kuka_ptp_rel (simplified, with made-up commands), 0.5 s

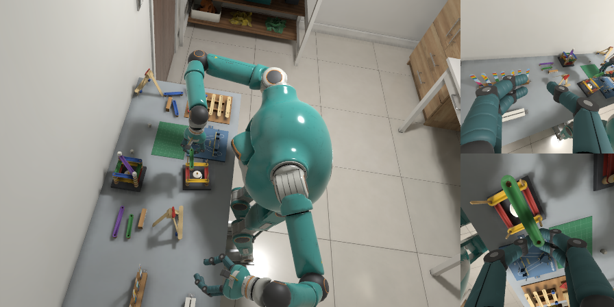R joints 91 42 -70 121 85 -93 116, 349 -39 143, 6 -1 -100, 95 -31 6, 3, tips 0 -12 144, 12 9 146, -12 9 146. L joints -16 65 77 105 -67 93 -108, 296 534 371, 73 -41 -54, -40 -91 15, 30, tips 0 24 146, 12 -23 147, -12 -23 147. Torso joints 471. Base. Camera 370 858 1421, -12 -57 -81, -99 1 14

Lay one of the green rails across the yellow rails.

R: PTP_REL {A1 -0.05, A2 -1.10, A3 -0.47, A4 -1.74, A5 -1.16, A6 0.46, A7 -0.88}
R: GRIP(0.0)
L: GRIP(29.9)
